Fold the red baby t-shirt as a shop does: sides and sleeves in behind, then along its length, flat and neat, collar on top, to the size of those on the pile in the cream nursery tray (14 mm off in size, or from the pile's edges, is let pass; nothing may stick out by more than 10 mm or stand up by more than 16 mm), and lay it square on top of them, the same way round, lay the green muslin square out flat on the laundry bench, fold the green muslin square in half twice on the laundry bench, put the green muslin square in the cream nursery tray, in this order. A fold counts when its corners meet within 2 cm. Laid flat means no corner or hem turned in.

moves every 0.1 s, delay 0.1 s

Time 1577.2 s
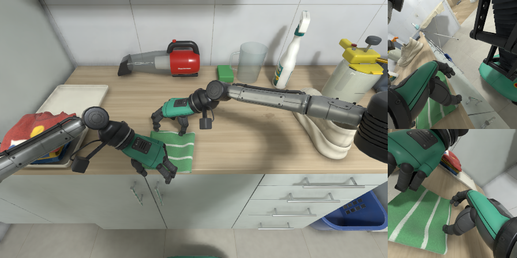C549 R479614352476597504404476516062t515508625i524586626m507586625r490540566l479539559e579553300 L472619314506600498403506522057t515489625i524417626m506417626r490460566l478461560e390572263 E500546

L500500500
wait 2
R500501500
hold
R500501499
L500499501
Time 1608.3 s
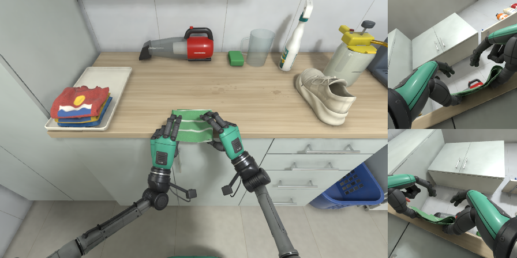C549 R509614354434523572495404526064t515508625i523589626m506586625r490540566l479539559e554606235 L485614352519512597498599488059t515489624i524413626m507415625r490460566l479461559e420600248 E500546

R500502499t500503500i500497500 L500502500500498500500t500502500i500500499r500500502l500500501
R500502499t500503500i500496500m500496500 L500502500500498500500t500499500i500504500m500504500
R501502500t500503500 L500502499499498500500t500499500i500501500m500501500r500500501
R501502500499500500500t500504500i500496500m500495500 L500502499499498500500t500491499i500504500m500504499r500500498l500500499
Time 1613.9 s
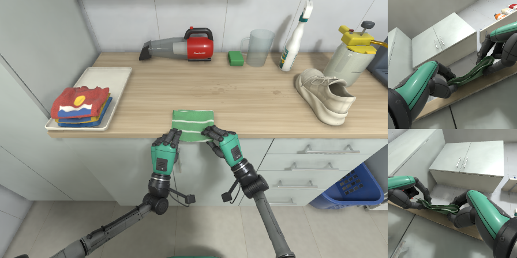C549 R510621352434522572495403525000t516540623i523556625m506555624r490543556l478542551e552606236 L484621352521512597497599488000t516460624i524445625m508446625r490458556l478458551e421600249 E500546

L500499500e514508483
Le516507483
Le516506485
hold
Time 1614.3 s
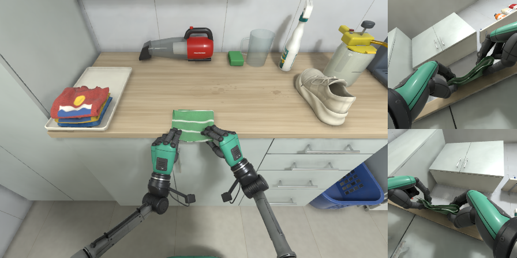C549 R509621352434522572494403525000t516540623i523556625m506555624r490543556l478542551e553606236 L484621352521512597497599488000t516460624i524445625m508446625r490457556l478458551e427603243 E500546

L499500500e505502496
hold
hold
hold
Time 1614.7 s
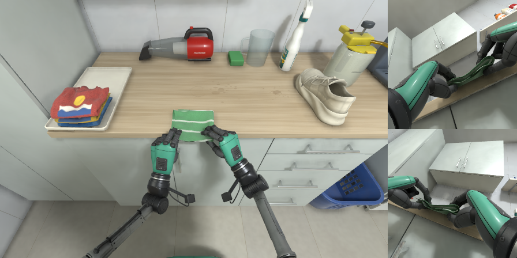C549 R510621352434522572495403525000t516540623i523556625m506555624r490543556l478542551e553606236 L484621352521513597498599488000t516460624i524445625m508446625r490457556l478458551e430604240 E500546

hold
Le494498506
L501500500e487495513
Le485494517
Le485493517
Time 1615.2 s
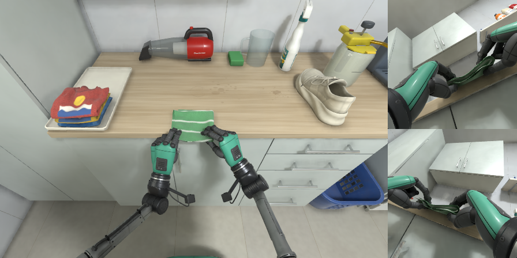C549 R510621352434522572495403525000t516540623i523556625m506555624r490543556l478542551e553606236 L484621352521512597498599488000t516460624i524445625m508446625r490457556l478458551e427603243 E500546

Le486493517
R500498500 L500498500e489494512
R500496500 L500495500499500500500e492497504
R500493501499500500500 L500493500
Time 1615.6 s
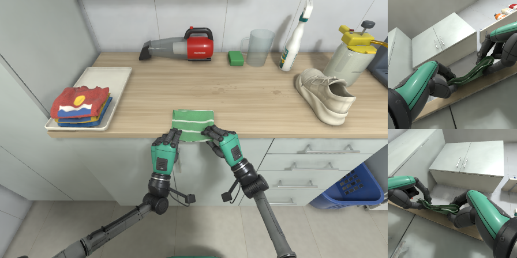C549 R510620352434522572495403525000t516540623i523556625m506555624r490543556l478542551e553606236 L484621352521512597497599488000t516460624i524445625m508446625r490457556l478458551e421600249 E500546

R500492501 L500493500499501500500
R500492501499499500500 L500492500498500501500
R500492501 L500492501498500501500
R500491501499499500500 L500491501498500500500
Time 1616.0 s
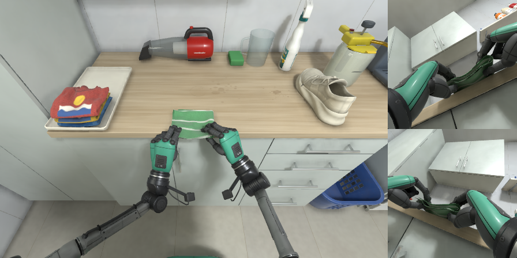C549 R510617352434524571494404527000t516540623i523556625m506554624r490543556l478542551e554606235 L484617352521515597497599486000t516460624i524445625m508446625r490457556l478458551e419600248 E500546

R500492501498499500500 L500491501498500500500
R500491502 L500491502498500501500
R500490503498499499500 L499490502498500501500
R500489503 L499490503498500500500
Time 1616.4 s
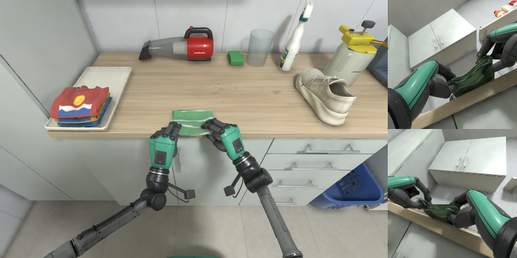C549 R510614353433525570494404529000t516540623i523556625m506554624r490543556l478542551e556606235 L484614352521518596496598483000t516460624i524445625m508446625r490457556l478458551e417599247 E500546

R500490503498498500500 L500489503498501500500
R500489504498497500500 L499488504497501501500
R500488505498497499500 L498488505497501501500
R499488506498497499500 L498488505497501500500
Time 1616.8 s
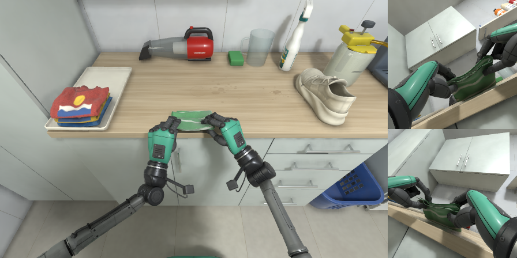C549 R509609354431528567492405531000t516540623i523556625m506554624r490543556l478542551e560606236 L484609354521522595495598479000t516460624i524445625m508446625r490457556l478458551e415599246 E500546

R498488506497497500500 L498487505497501501500
R499488506497497500500e517497510 L499488506497501501500
R499487506497497499500e518496511 L498488506497501501500
R500488506497496499500 L498487506497501501500
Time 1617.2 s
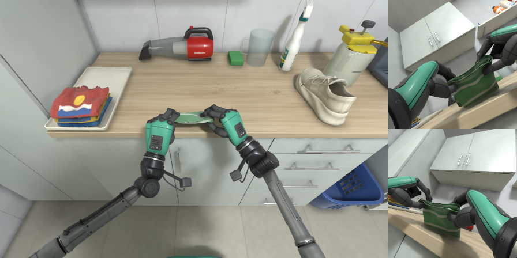C549 R509604357428531562490407534000t516540623i523556625m506554624r490543556l478542551e566605240 L483604356522526594494596474000t516460624i524445625m508446625r490457556l478458551e413598246 E500546

R499488506498496499500 L498487506496502501500
R498488506497497499500 L498488505496502501500
R498488506497497499500 L498489505497501501500e497498501
R498488506497497499500 L498489505497501501500
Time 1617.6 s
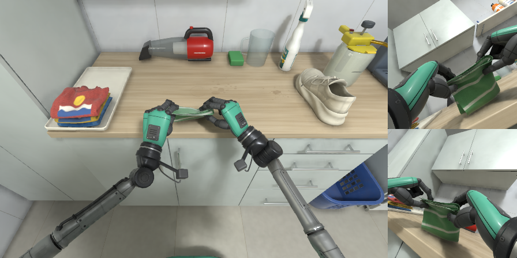C549 R508599359425535557486409538000t516540623i523556625m506554624r490543556l478542551e572603245 L483599359524532592492595469000t516460624i523445625m508446625r490457556l478458551e412597245 E500546

R499489505497497499500 L497488506496501501500t502477490
R498489505497497499500 L497489505496501501500
R498489505497497499500 L497488505496501501500
R497489505496497499500 L497488505496501501500
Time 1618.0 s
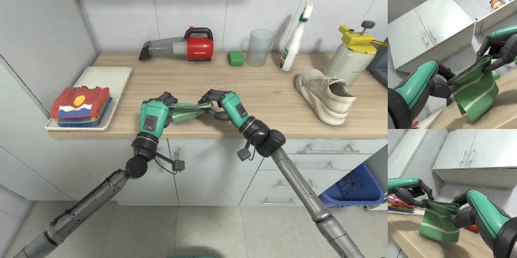C549 R507595362423538551483411541000t516540623i523556625m506554624r490543556l478542551e577600250 L482595361525538589490593464000t516460624i523445625m508446625r490457556l478458551e411597245 E500546

R497488506496497499500 L497488505496502501500
R497488506496497499500 L496488505496502501500
R497489505496497499500 L496488505496501501500
R497490505496497498500 L497489505496501501500
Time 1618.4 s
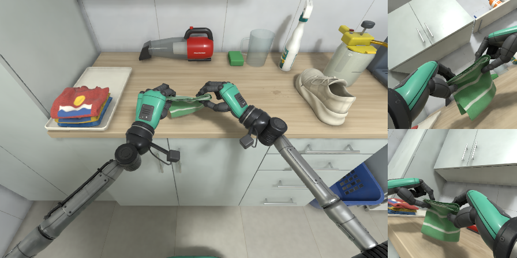C549 R506590364422542545480413546000t516540623i523556625m506554624r490543556l478542551e583596257 L480590363527543586487590458000t516460624i524445625m508446625r490457556l478458551e410596247 E500546

R498491505496498498500 L497490505496501502500e487489512
R498491505496498498500 L497491504495501502500e486487513
R497491505495499498500 L497492504495501502500
R498494504496499499500 L498495503496501502500
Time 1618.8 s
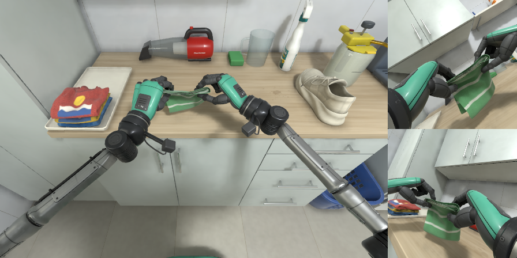C549 R504586366421547540476417550000t516540623i523556625m506554624r490543556l478542551e589590263 L479586365527550583485587453000t516460624i523445625m508446625r490457556l478458551e405592252 E500546

L499498501
L500499500499500500500
hold
hold
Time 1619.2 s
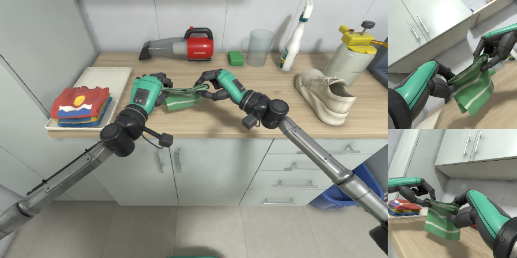C549 R504585367421549537474419553000t516540623i523556625m506554624r490543556l478542551e591588266 L478585366526553580483585450000t516460624i523445625m508446625r490457556l478458551e402588255 E500546

hold
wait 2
R498499500e501498502 L497499500503500499500
R495499500501500500500e499499503 L495500500506500498500
R494500501 L494501501506500498500
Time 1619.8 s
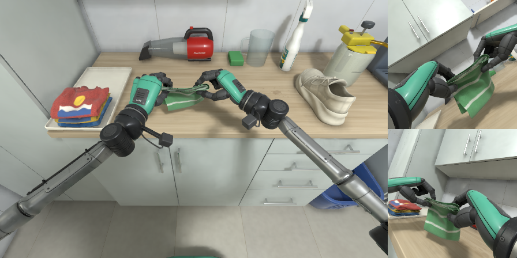C549 R503585367421549537474419553000t516540623i523556625m506554624r490543556l478542551e591587266 L478584366527552581484586451000t516460624i523445625m508446625r490457556l478458551e402589254 E500546

R494500501 L494501501506500498500
R494500501501500501500 L494499501507500497500
R494500501 L494501501506499497500
R495500501 L493501501506499498500e523515485
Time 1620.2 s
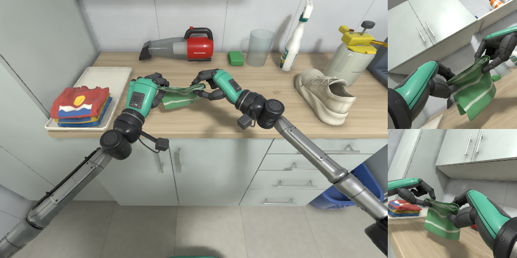C549 R501585367421548538475418552000t516540623i523556625m506554624r490543556l478542551e589588267 L475584367529542586487591460000t516460624i524445625m508446625r490457556l478458551e409595247 E500546

R495499501501501500500 L494502501506499498500e517510489
R494499501 L495503501506500498500e499500499
R495499501501500501500 L495501500506500498500e482490508
R497500500 L496500499e484491507
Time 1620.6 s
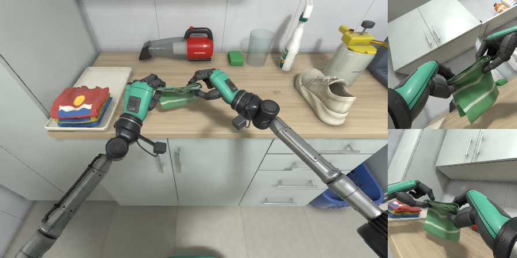C549 R498584368421547539476418551000t516540623i523556625m506554624r490543556l478542551e587589268 L473585367529534589490594467000t516460624i524445625m508446625r490457556l478458551e415599244 E500546

L498499500501500500500e494496503
Le499499501
hold
R500500500
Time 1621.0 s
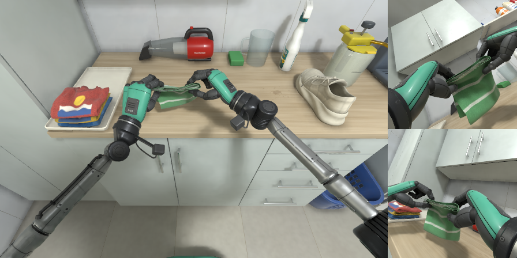C549 R498584368421547539476417550000t516540623i523556625m506554624r490543556l478542551e586590267 L472585367529531590490595470000t516460624i524445625m508446625r490457556l478458551e411597245 E500546

L500500500
R499500500
hold
R500500500
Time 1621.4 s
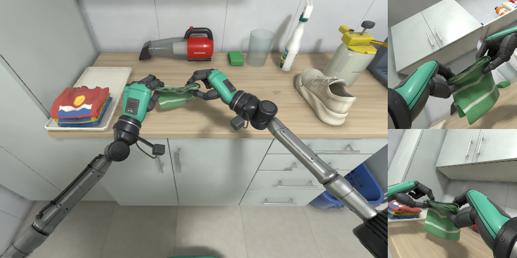C549 R497585368421547539476417550000t516540623i523556625m506554624r490543556l478542551e586590267 L472585367529531590490595470000t516460624i524445625m508446625r490457556l478458551e411597245 E500546

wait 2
Le502501499
Le511506494
Le519511491
Le520511490
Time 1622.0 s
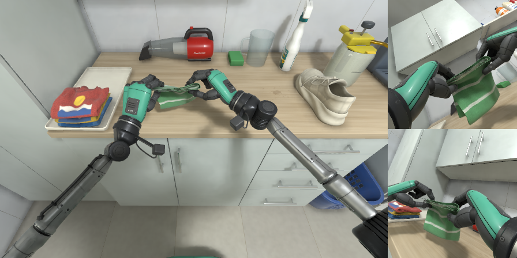C549 R497585368421547539476417550000t516540623i523556625m506554624r490543556l478542551e586590267 L472585367529531590490595470000t516460624i524445625m508446625r490457556l478458551e413598244 E500546

L500499500e518509492
Le516506494
Le514505495
Le512504496
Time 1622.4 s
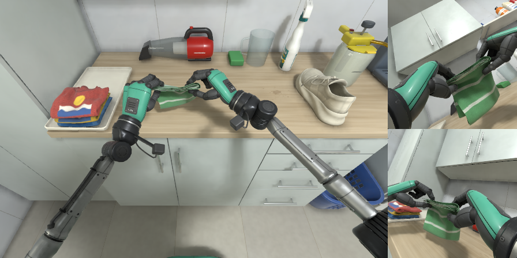C549 R497585368421547539476417550000t516540623i523556625m506554624r490543556l478542551e586590267 L472585367530531590490595470000t516460624i524445625m508446625r490457556l478458551e421602241 E500546

Le511504496
Le508503497
hold
hold
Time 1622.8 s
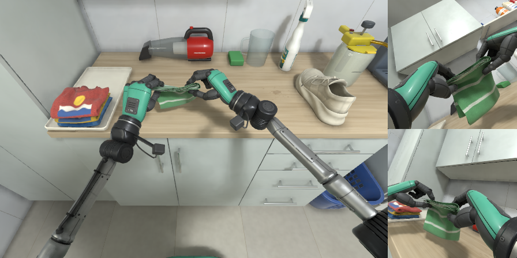C549 R497585368421547539476417550000t516540623i523556625m506554624r490543556l478542551e586590267 L472585367530531590491595470000t516460624i524445625m508446625r490457556l478458551e425603239 E500546

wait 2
L500500500
hold
Re497502499
Re491507496
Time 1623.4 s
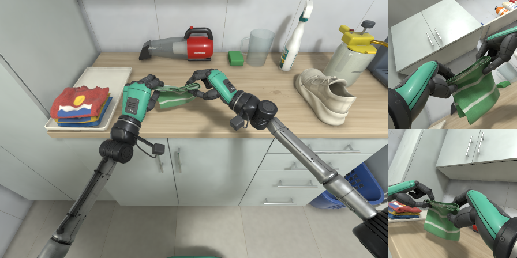C549 R497585368421547539476417550000t516540623i523556625m506554624r490543556l478542551e586590267 L472585367530531590490595470000t516460624i524445625m508446625r490457556l478458551e425603239 E500546

Re485511493
Re482512492
R499499500e479512492
Re477512492
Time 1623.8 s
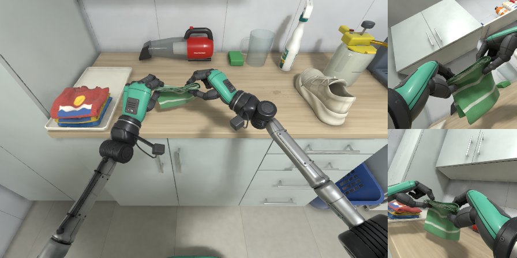C549 R497585368421547539476417550000t516540623i523556625m506554624r490543556l478542551e580594265 L472585367530531590490595470000t516460624i524445625m508446625r490457556l478458551e425603239 E500546

R500500500
hold
hold
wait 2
R497499500499500499500e500500502 L496499501498502501500
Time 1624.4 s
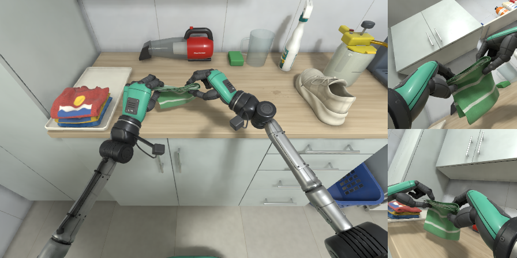C549 R497585368421547539476417551000t516540623i523556625m506554624r490543556l478542551e574597263 L472585367530531590490595470000t516460624i524445625m508446625r490457556l478458551e425603239 E500546

R493498501498501498500 L492498502495503502500
R491498502497501498500 L491498502494503502500
R492498503496501499500 L492497502494503502500
R493499502496501499500 L493497503494502503500
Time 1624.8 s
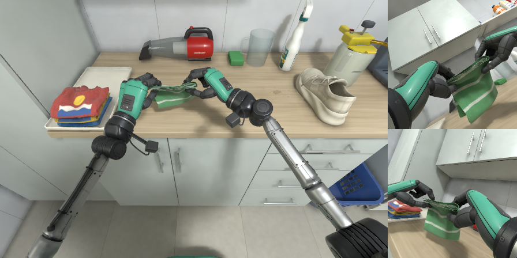C549 R495584368422549538475419553000t516540623i523556625m506554624r490543556l478542551e575596265 L470585368532537587487593465000t516460624i524445625m508446625r490457556l478458551e421602240 E500546

R493498502496501498500 L493497503493501503500
R494498502496500498500 L494497502493500503500
R494497503496500498500 L494497502493500503500e501499503
R494497503496500498500 L494497503492500503500e500499505
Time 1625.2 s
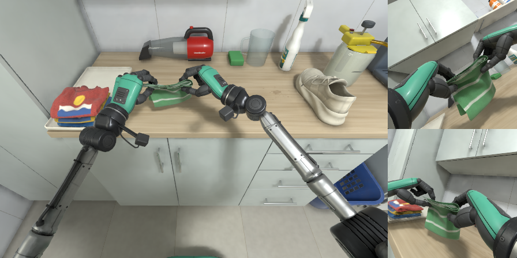C549 R492584369423553536474423558000t516540623i523556625m506554624r490543556l478542551e578593268 L467584369532546583483589457000t516460624i524445625m508446625r490457556l478458551e419601242 E500546

R494497502496500498500e504492509 L494496503493499503500e502500506
Re504495506 L497498502496499502500e503501504
R500499501
hold
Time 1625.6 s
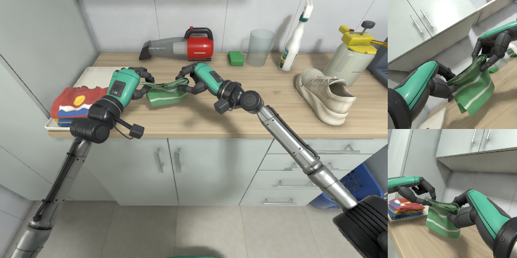C549 R490583370425557533471427562000t516540623i523556625m506554624r490543556l478542551e579590272 L464583370529556578480583448000t516460624i524445625m508446625r490457556l478458551e420601244 E500546

hold
hold
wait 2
R497497502497500499500 L497496503495499502500
R494494505493501498500 L495493506491498503500
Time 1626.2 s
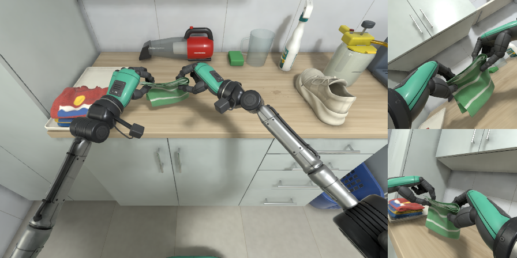C549 R490583371425557533471427562000t516540623i523556625m506554624r490543556l478542551e579590272 L464583370529556578480583448000t516460624i524445625m508446625r490457556l478458551e420601244 E500546

R493493507492501498500 L494492507490498504500
R494494508493501498500 L494494508490498504500
R494494508494501498500 L495493508490497504500
R495494508493501498500e494492512 L496493509491497504500
